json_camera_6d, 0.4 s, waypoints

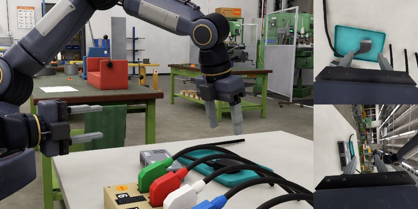R -135 39 788, 82 -9 56, 1 -99 -17, 50. L 161 49 829, 21 93 30, 56 14 -82, 68. Camera 1105, 0 -99 -17
{"right": {"position": [-0.135, 0.039, 0.788], "rotation": [-0.567, -0.144, 0.811, 0.006, -0.985, -0.171], "gripper": 0.050}, "left": {"position": [0.161, 0.049, 0.829], "rotation": [0.803, -0.339, 0.490, 0.559, 0.143, -0.817], "gripper": 0.068}}

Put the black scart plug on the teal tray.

{"done": true}
